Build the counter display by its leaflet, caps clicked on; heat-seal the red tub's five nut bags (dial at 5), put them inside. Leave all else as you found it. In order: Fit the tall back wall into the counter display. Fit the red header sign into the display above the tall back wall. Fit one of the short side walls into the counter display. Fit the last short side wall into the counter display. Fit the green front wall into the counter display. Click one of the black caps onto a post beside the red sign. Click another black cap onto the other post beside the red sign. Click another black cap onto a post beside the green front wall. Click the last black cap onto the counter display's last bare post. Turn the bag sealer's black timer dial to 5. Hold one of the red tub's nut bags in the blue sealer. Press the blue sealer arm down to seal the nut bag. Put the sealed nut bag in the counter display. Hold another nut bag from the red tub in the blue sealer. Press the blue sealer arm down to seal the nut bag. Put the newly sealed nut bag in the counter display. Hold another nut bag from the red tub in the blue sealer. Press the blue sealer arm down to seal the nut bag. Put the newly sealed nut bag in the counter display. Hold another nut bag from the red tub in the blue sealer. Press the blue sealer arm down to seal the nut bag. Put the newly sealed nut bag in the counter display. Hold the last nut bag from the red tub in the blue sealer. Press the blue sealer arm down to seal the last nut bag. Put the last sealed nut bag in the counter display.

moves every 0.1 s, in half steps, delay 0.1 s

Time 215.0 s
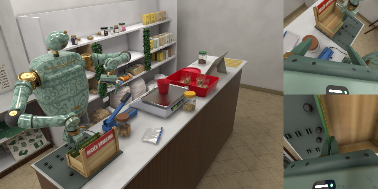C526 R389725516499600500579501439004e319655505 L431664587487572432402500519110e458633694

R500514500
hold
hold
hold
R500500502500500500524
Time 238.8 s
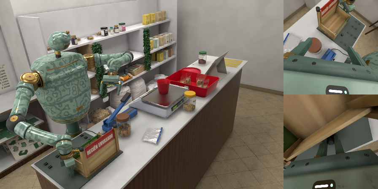C526 R387736483500600500554500416022e320660502 L436664583487572432402500519110e463633690

hold
hold
hold
R500468502
R500434502
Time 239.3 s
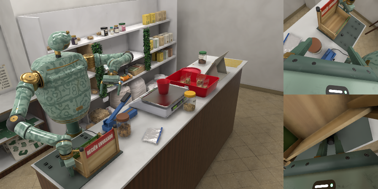C526 R387736483500600500554500416022e319659502 L436664583487572432402500519110e463633690

R500408500
R498396502e487448483
R498388506
R493394514
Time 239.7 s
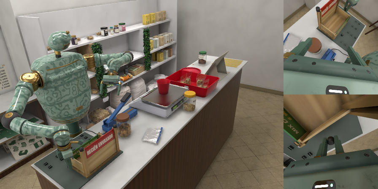C526 R387716483500600499554499416022e316649498 L436664583487572432402500519110e463632690

R481428543
R470468572
R465504584
R468524576
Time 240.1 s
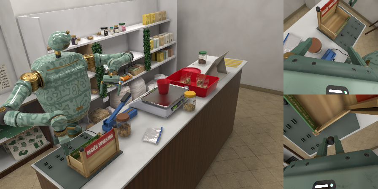C526 R383704493500600499554499416022e309645498 L436664583487572432402500519110e463633690

R479534549
R489534523
R497520510
hold
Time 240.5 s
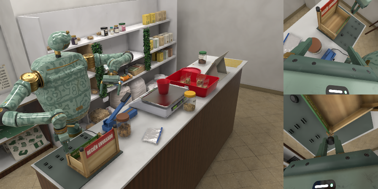C526 R379711502499600500554500416022e307647498 L436664583487572432402500519110e463633690

R500500502
R498500500
R498502500
R498510500
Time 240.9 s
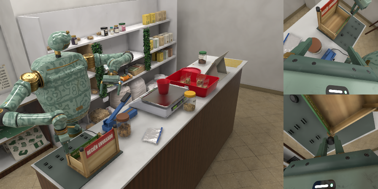C526 R379711502500600500554500416022e307647498 L436664583487572432402500519110e463632690

R500520502
R500522502
R500516502
R498514500
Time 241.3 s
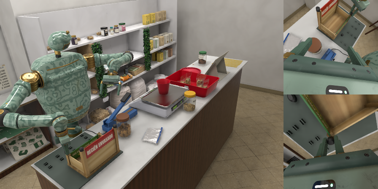C526 R379715503500600500554501416022e307649499 L436664583487572432402500519110e463632690

R498514500
R500516500
R500516500
R498516500
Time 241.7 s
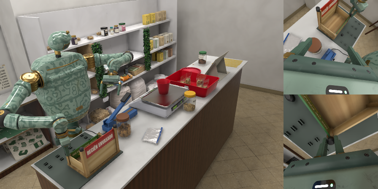C526 R379717502500600500554500416022e307650499 L436664584487572432402500519110e463632690

R498516500
hold
hold
R498506500
R498498500
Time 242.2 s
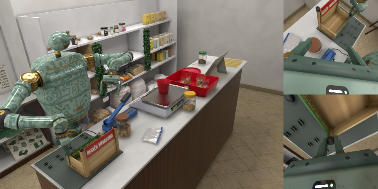C526 R379717502500600500554500416022e307650499 L436664584487572432402500519110e463633690

R498496500
hold
hold
R498496500500500500516
R498498500
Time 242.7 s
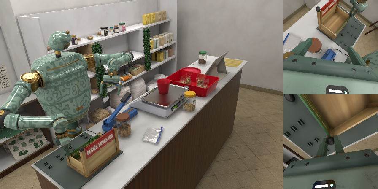C526 R379717502500600500554500416022e307650499 L436664583487572432402500519110e463632690

hold
R500494502
R502474506
R505456514500504500500
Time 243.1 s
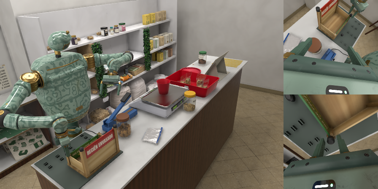C526 R379715503500600500554500416038e307649499 L436664583487572432402500519110e463632690

R518462541500516500500
R530480572500528500500
R537494588500534500500
R539498592500536500500
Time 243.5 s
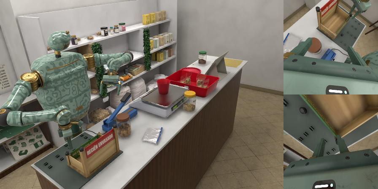C526 R384709516500600500538500408038e314648498 L436664583487572432402500519110e463632690

R539500592502538500500
R537502590502536500500
R531508582502534500500
R526520568500532498500
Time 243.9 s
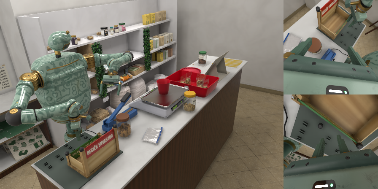C526 R392710534499600500513500401038e328649500 L436664583487572432402500519110e463632690

R519544547500520498500
R512564529
R503566512
R500552504
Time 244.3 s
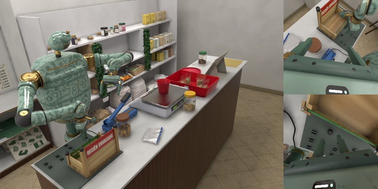C526 R395721541500600500504500400038e333656503 L436664583487572432402500519110e463632690

R498528500
R500510500
hold
hold
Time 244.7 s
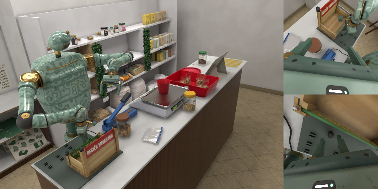C526 R395725541500600500504500400038e333658504 L436664583487572432402500519110e463632690

R500516500
R500534500
R498540500
R500536498
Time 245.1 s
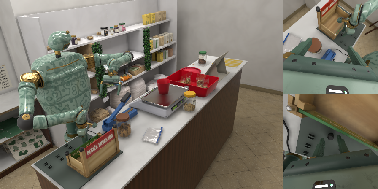C526 R395731541500600500504500400038e333662505 L436664583487572432402500519110e463633690

R500530500500500500500
R498526500
R498516500
hold
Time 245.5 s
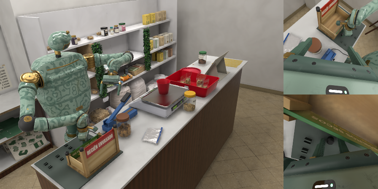C526 R395736541500600500504500400038e333664506 L436664583487572432402500519110e463632690

hold
R500498502500500500462
hold
hold
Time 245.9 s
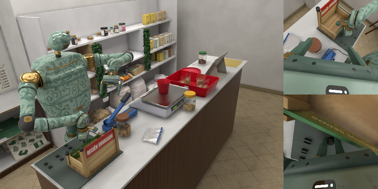C526 R395736541500600500504500400022e333664506 L436664583487572432402500519110e463632690

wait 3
R500470500
R502438500
R512414505
R527406514
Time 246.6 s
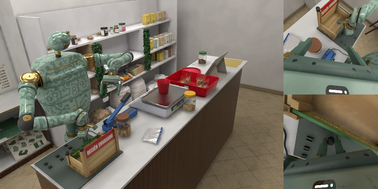C526 R395728541500600500504500400022e334659504 L436664583487572432402500519110e463633690

R553416525
R574434534
R582450537
R576464534
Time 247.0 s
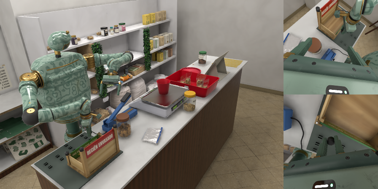C526 R407712547499600500504500400022e349650508 L436664583487572432402500519110e463632690

R551488525
R525510513
R508514502
hold
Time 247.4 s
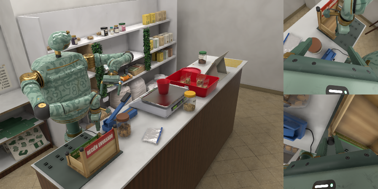C526 R417711551499600500504500400022e356650512 L436664583487572432402500519110e463632690

hold
hold
R498508502
R496518502
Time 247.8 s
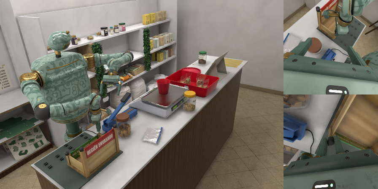C526 R417712551500600500504500400022e356651512 L436664583487572432402500519110e463632690

R496520502
R498514500
R498512500
R498514500
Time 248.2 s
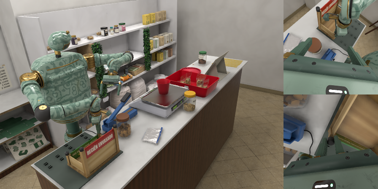C526 R416715551500600500504500400022e355653512 L436664583487572432402500519110e463632690

R498518500
R498516500
hold
R496510500
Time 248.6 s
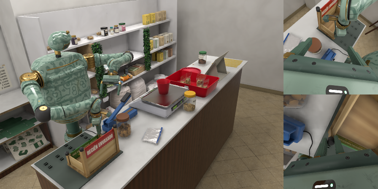C526 R417717551500600500504500400022e355654513 L436664584487572432402500519110e463632690

hold
hold
R496502500
R496496500
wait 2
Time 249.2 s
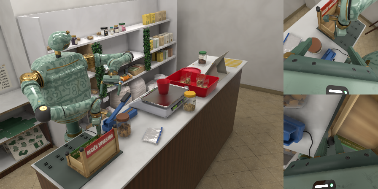C526 R417717551500600500504500400022e355654512 L436665583487572432402500519110e463633690

R498494500
hold
hold
R500496500
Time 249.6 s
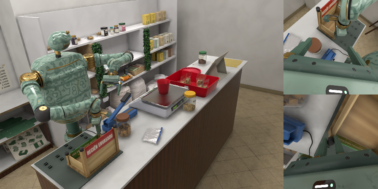C526 R416717551500600500504500400022e355654512 L436664583487572432402500519110e463632690

R500496500500500500516 L506498506502498500500
L529498524506490502500
R498496500 L558498541510482503500
L579498557514478503500
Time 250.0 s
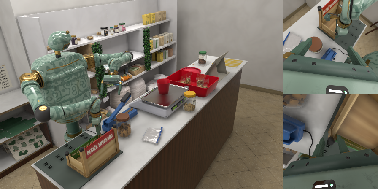C526 R416716551500600501504501400038e355653512 L440664586489574433401498514110e462631694

R498490502 L590496565516474505500
R498464500 L594496568516472505500
R488442491500504498509 L596496568518470505500
R462444466498514496500 L596496568518470505500
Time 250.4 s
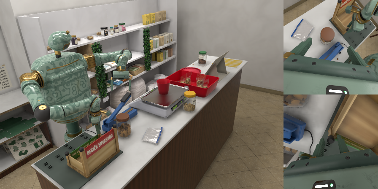C526 R416711551500600500504500400040e354649510 L459664600498580440400494495110e457629705

R437456442496524494510 L594496570518472503500
R422468431496528492500e405480452 L594496568518472503500
R418476427498528492509e392486458 L594496568518470505500
R416482425498530494500e386488465 L594496570518470505500
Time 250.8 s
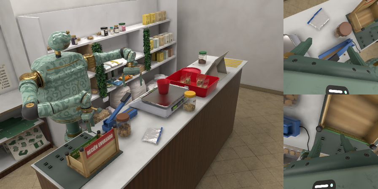C526 R403702539505600498487498401066e335644500 L479663615506587451404492474110e455628710

R418480425498530494510 L596496572518470505500
R418480427496530492500 L596494572518470503500
R416480425496530492510 L594496570520470503500
R416480425496530494500 L594496570520470503500e509484478
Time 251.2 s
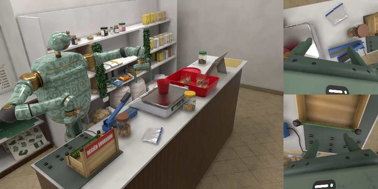C526 R386698524511599494466498406086e310640497 L499662630512593464412493453110e456627709

R416480425498528494509 L594494570518472505500
R418480427498528492500 L594494572518472503500
R424482432496528492505 L586496565518472503500
R439484444496522496500 L569496552514478503500
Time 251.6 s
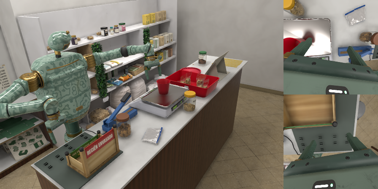C526 R369694508515598490447500415100e287636501 L518661645514597479424497436110e459624702

R456490461498514498500 L550496537510484501500
R479496481500508498500 L527498518
L510500505
R500498500
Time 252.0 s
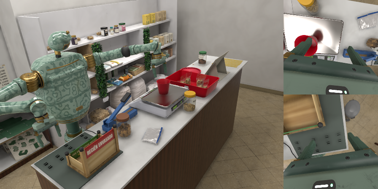C526 R362692501517598488439501421100e280634504 L527660651514598485430499429110e460623698

hold
hold
hold
B500501500
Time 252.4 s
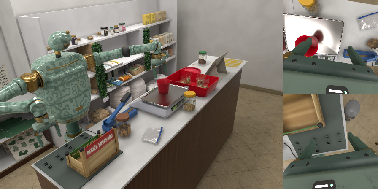C526 R362692501517598488439500421100e280634504 L527661651514598486430500429110e460623698

B499504500
B498508500
L500500504 B496512500
B495515500
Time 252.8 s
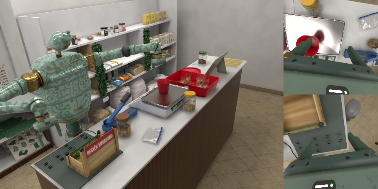C526 R363692503517598488439501421100e281634507 L528660654515598486430500429110e461623701

B495519500
B494523500
B492526500
B491529500
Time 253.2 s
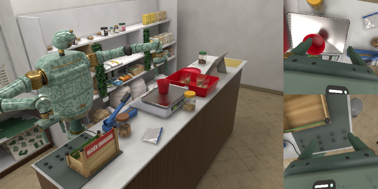C526 R367692512517598488439501421100e285634516 L532661663514598486430500429110e465623710

B491533500
B490536500
B489538499
B489540499
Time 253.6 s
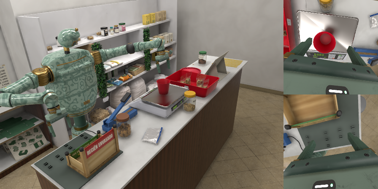C526 R372692527517598488439500421100e290634530 L538661677514598486430500429110e471623724

B488542500
B487544500
B487546500
B487547500
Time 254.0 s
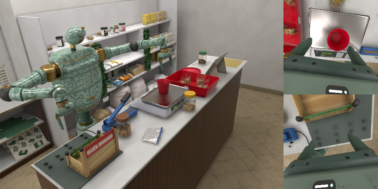C526 R380692547517598488439501421100e297634548 L546660698515598486430500429110e478623742

B486548500
B486549500
B486549500
B486549499
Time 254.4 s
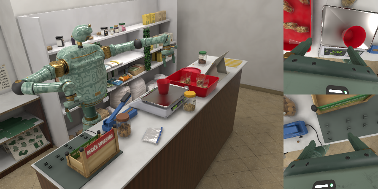C526 R388692567517598488439500421100e305634568 L554661717514598486430500429110e486623762

B486549499
B486548500
B486547500
R498500500 B487546500
